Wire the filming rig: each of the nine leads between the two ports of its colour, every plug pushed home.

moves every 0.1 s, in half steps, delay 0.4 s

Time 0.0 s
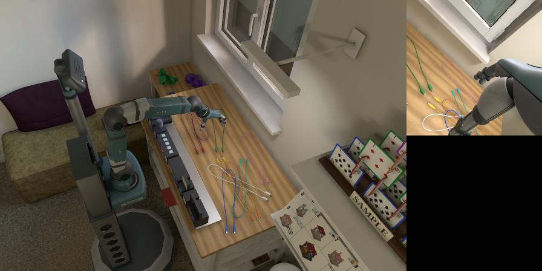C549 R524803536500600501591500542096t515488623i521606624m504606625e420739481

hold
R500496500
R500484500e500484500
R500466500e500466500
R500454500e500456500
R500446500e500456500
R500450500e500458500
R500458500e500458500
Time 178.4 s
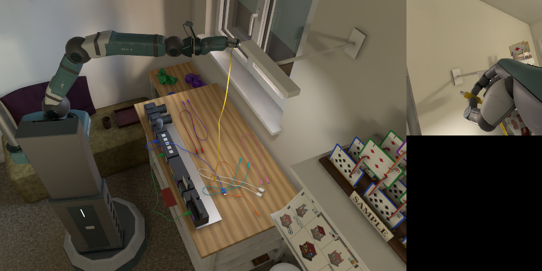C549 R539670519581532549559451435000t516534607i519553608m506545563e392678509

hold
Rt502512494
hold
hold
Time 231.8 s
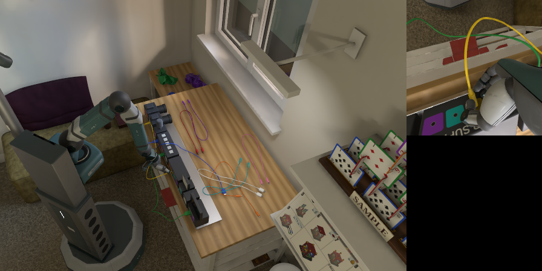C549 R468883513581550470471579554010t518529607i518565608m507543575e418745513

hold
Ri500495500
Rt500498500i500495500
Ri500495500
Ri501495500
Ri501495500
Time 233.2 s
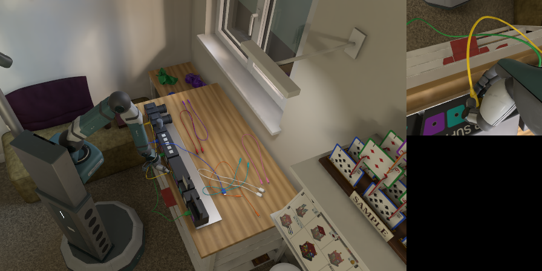C549 R468883513581550470471579554000t518533606i519553607m507543573e418746513

Rm500500497
hold
R500500500497496500500t503521487i505478482m500500497
R503498497493488501500
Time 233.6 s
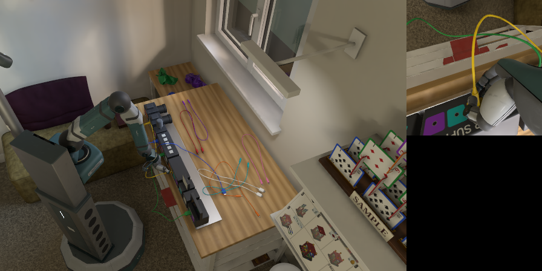C549 R468883513581550470471579554000t518536605i519553607m507544570e418746513

R508498501490482504500m500500497
R515496505488482511500
R522496507489484515500
R524496509492486515500t501520488i505477481m500501499
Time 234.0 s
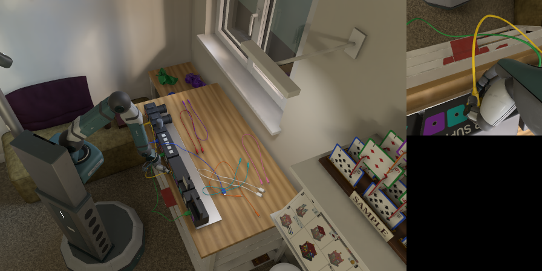C549 R468882513581550471471579554000t518536605i519553608m507544566e418746513

R521496508495490510500t501521487i505480484
hold
R512496505502502496500t501522486i505480483
R510498505506510489500t501523485i505479482
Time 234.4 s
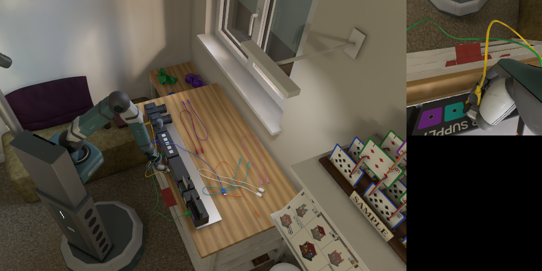C549 R469882513581553476461581544000t520538603i519552607m507544564e417745512

R508498503507510486500
R508496503503506492500i505479481
hold
R511496498t501524484
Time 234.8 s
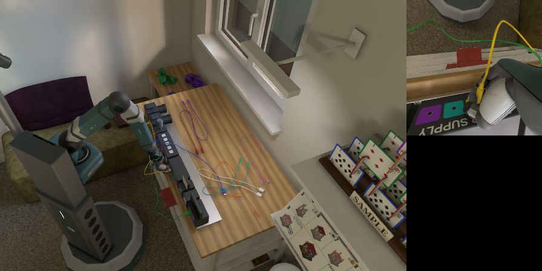C549 R470883514579557479454579540000t520539604i520549607m507544563e417745513

hold
R511496501
hold
Ri506478479
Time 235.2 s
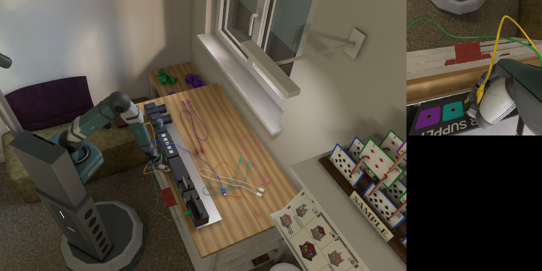C549 R470883514582553477461580545000t520539605i520548607m507544563e418745513

R508498501t501521485i505481482
R501498502502502499500t499509495i502494492m500500502
R497498500502504499500t498495500i499510499m500499506
R493498498503506497500t497489502i498516500m499499510
R488498495505508496500t497487503i498517500
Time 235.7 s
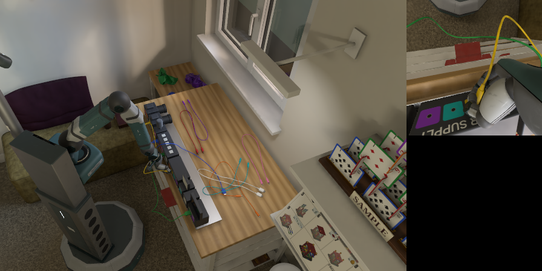C549 R470882514582553477461581545000t520540605i520549608m507545563e418745513

R485496492505512496500t496490502i498511501
R482498489507514496500t498496500i499503501m500500502
R484498490507512496500t500501499
R489498494505508496500m500500501
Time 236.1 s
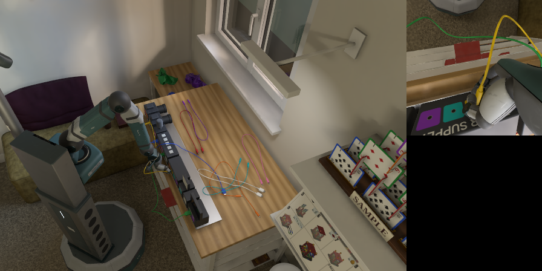C549 R469883514582552475463580547000t520535606i519556606m507543568e418745513

R496500495502504499500i500499500
hold
R500500500
hold
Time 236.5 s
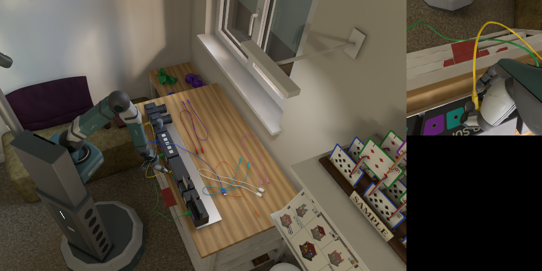C549 R466882513581551471469579553014t517526608i517566608m506543573e417745513

hold
hold
hold
hold
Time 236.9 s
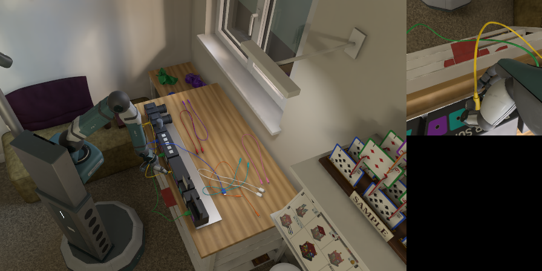C549 R465882512581550470471579554011t517528607i517566608m506543574e417745512

hold
R498500501
hold
hold
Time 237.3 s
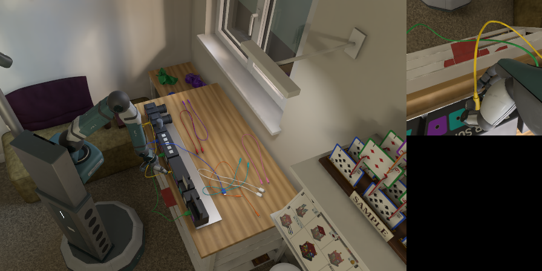C549 R465882512581550470471579554011t517528607i517566608m506543574e417744512

hold
Rt500504500i501495500
hold
Ri500494500
Rt500502500i500494500
Rt500502500i500494500
Rt500502500i501494500
Rt500503499i501494499
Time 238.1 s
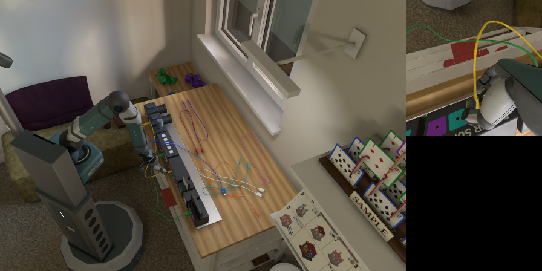C549 R464882512581550470471579554006t517531607i518562608m506543574e417744512

Rt500503500i501495499
Rt500499500i500498499
Rt501508495i502491494m500500499
Rt503518488i504483487m500500497
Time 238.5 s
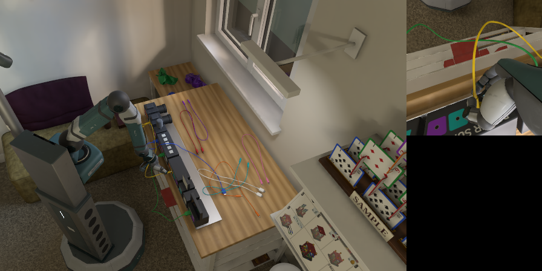C549 R464882512581550470471579554000t517534607i519555609m506543574e417744512

Rt504524483i505479482
Rt503520487i503482486m500500497
Rt502517491i503485490m500500497
Rt502514493i503488492m500500497
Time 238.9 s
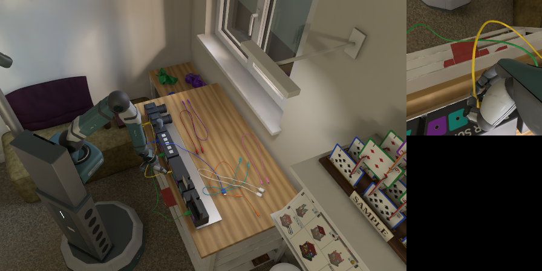C549 R464882512581550470471579554000t517535606i520553608m506543574e417744512

Ri503487491m500500497
Rt502517490i503485489m500500497
Rt503519488i504483487m500500497
Rt503521485i504482484m500500497
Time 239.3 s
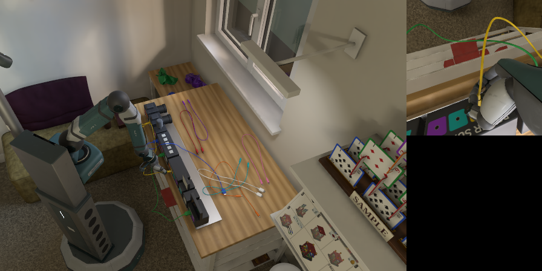C549 R464882512581550470471579554000t518539605i520548606m506543569e417744512

Rt503523485i504481484m500500497
Rt496515504i501494502
Rt494511508
Rt492497511i500495502
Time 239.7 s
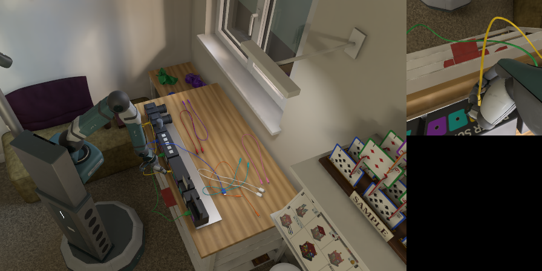C549 R464882512581550470471579554000t518539606i520548607m506543566e417744512

R500500500t493483509i498497503
Rt495481507i499500504
Rt496485505i499503505
Rt498492503i500505505
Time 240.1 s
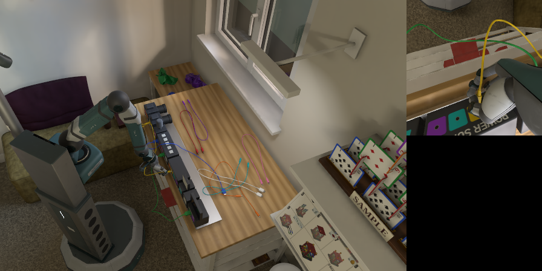C549 R464882512581550470471579554000t514544612i523549612m506543563e417744512

Ri500505505
Ri500505505
Ri500505504
Ri500506504
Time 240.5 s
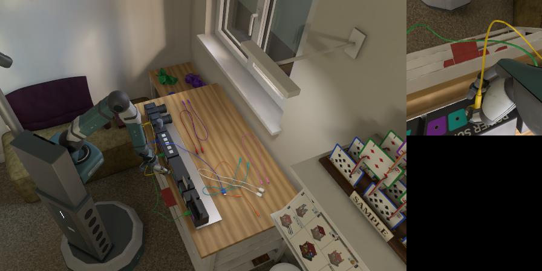C549 R464882512581550470471579554004t506527622i521547616m506543563e417744512

Ri500505503
hold
hold
Rt502499500i500499500
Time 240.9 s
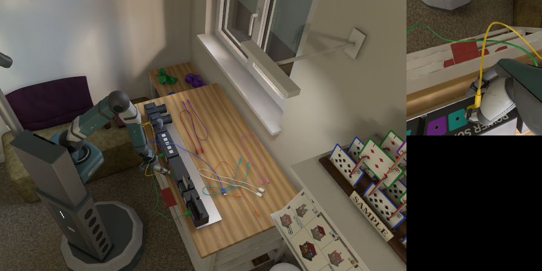C549 R464882512581550470471579554011t505523623i521555623m506543563e417744512

Rt511498501i500498500
hold
hold
hold
hold
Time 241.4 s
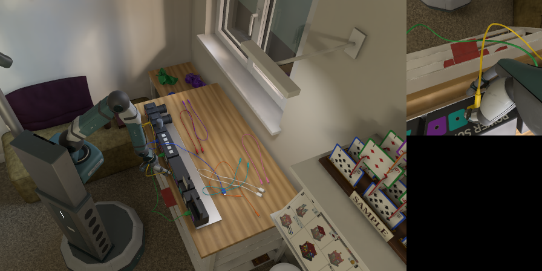C549 R464882512581550470471579554013t507523623i521559625m506543563e417744512

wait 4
R494500508500498500500
R486502515500494500500
R483502517500494500500
R485500516500494500500
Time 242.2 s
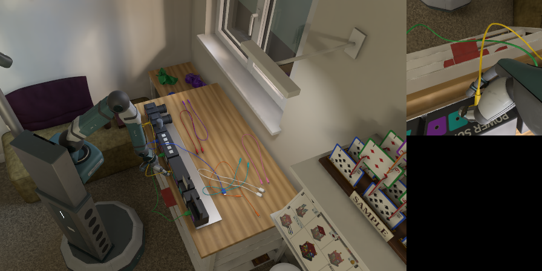C549 R464882512581550470471579554014t516521624i521557625m506543563e417744512

R489496512
R492496507
R495498504
hold
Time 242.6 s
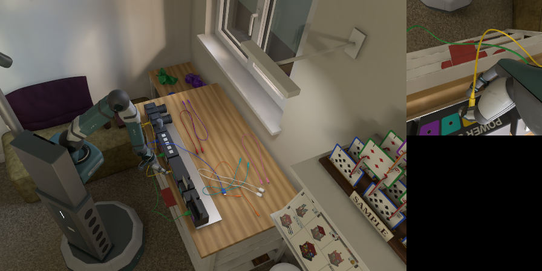C549 R462882515582550472469579553014t516521624i521557625m506543563e417744514

hold
hold
hold
hold
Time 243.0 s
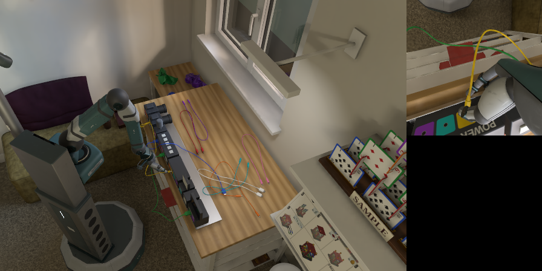C549 R460882516582550474469579553014t516521624i521557625m506543563e416744515

Rt498504501i500493497
Rt499511498
Rt500512498i500493497
Rt501513497i499493497
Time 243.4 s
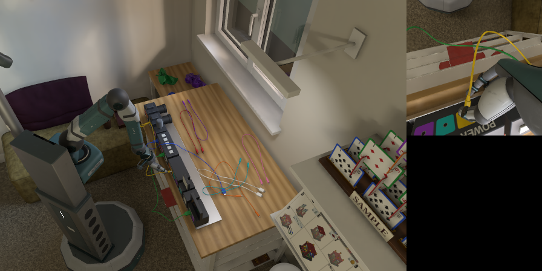C549 R460882516582550474469579553014t516521624i521557625m506543563e416744515

Rt501512497
Rt501512497i500493497
Rt501512496
hold
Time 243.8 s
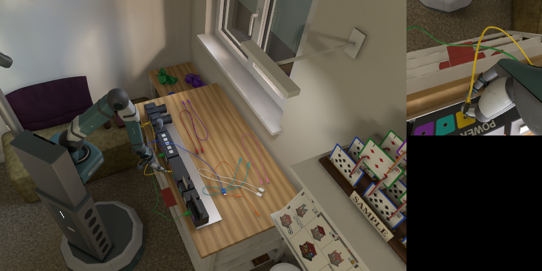C549 R460882516582550474469579553004t515528624i521552623m506543563e416744515

Rt502511497
hold
hold
hold
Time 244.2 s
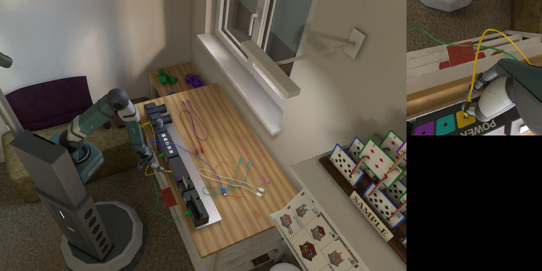C549 R460882516582550474469579553002t515531623i521552623m506543563e416744515

hold
hold
hold
hold
R502500499
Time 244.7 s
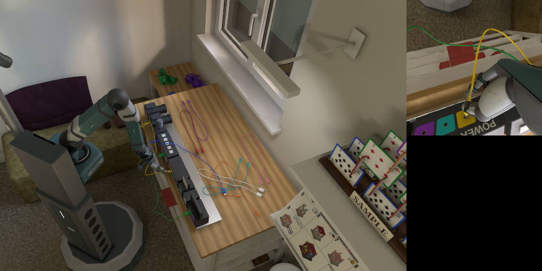C549 R460882516582550474469579553002t516531623i522552623m506543563e416744515

R503498497
R505496496
R505496493500502500500
R506496492
R506496492500502500500
R505496490500504500500
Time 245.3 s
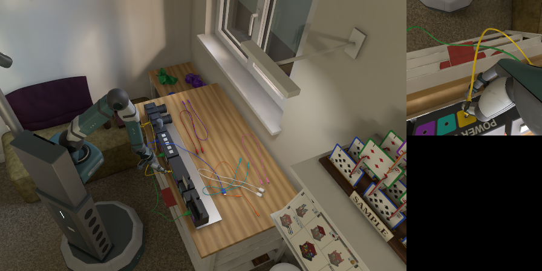C549 R461881516582550473469579553001t516532623i522552623m506543563e416744515

R505498490
R503498495
hold
R502500499
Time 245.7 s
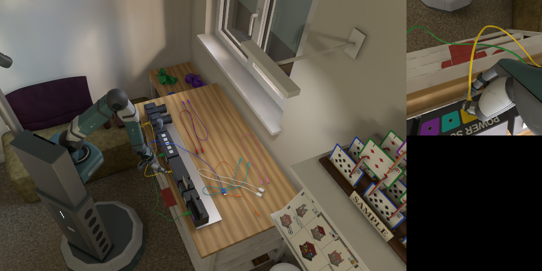C549 R462880514582550472470579553000t515533623i522552623m506543563e415743514

hold
hold
hold
hold
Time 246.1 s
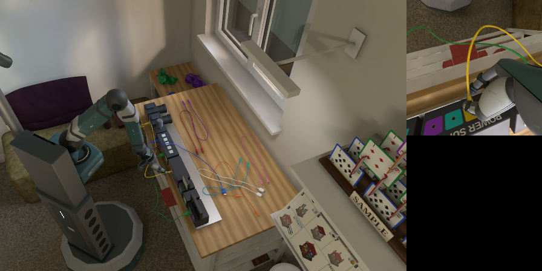C549 R462880513582550471470579554000t515534623i522552623m506543563e415742513

hold
R503500500t504508498
R504500502
R507500502t505508498
R508500503
hold
Rt504507498
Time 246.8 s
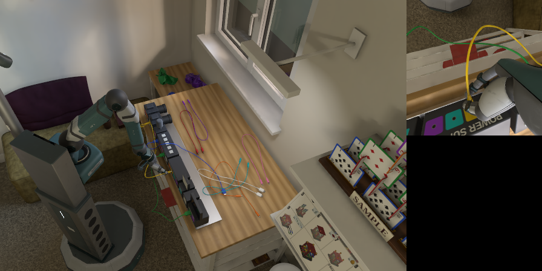C549 R462880513582550471470579554000t515534623i522552623m506543563e415743513

hold
hold
Rt500514498i498490494
Rt499515498
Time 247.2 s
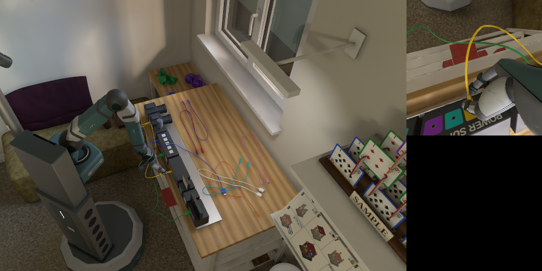C549 R463880513581550471470579554000t517534623i522552623m506543563e415743513

hold
Rt499513496i499489495
hold
Rt499508497i499493497
Rt500508497i499494496
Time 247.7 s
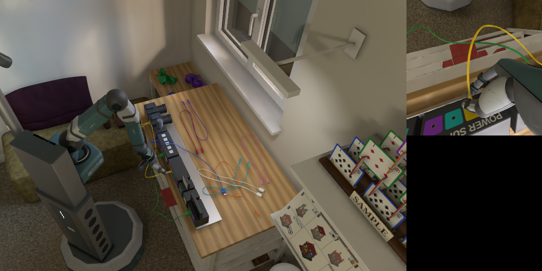C549 R463880513581550471470579554000t517535624i521552622m506543563e415743513

hold
Rt501508497
Rt502508498
hold
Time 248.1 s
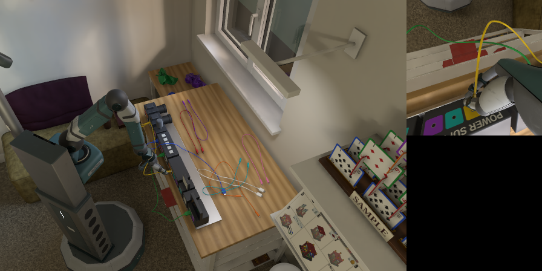C549 R463880513581550471470579554000t516540623i521547620m506543563e415743513

hold
Rt501484501i500510505
Rt501485501
Rt500485501i499511505
Rt500491500i498514504
Ri499506502
Ri500501500
Ri501496499
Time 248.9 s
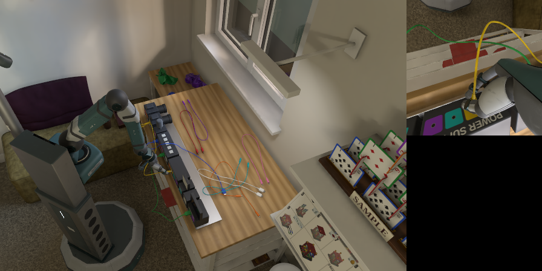C549 R463880513581550471470579554000t517534624i522550622m506543563e415743513

hold
hold
hold
hold
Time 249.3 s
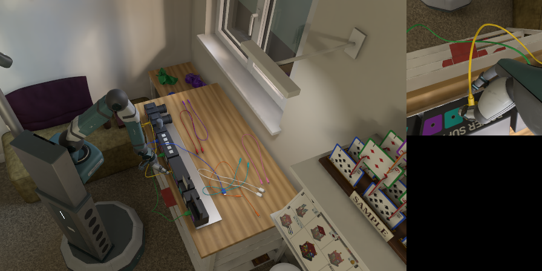C549 R463880514582550471470579554017t517522625i520563626m506543563e415743513

hold
Rt500494496i497516494m500500511
Rt500495489i495518482
Rt499495483
Rt499498486i498505488
Rt500504491i500494497
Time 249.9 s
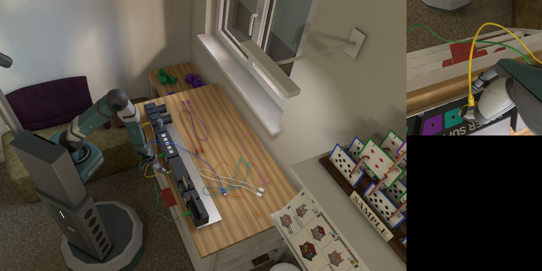C549 R463880513582550471470579554016t517521625i521560626m506543563e415743513

Rt501508497i501489500
Rt501512499i500495500
Ri501495500
Rt499500499i500497498m500500499
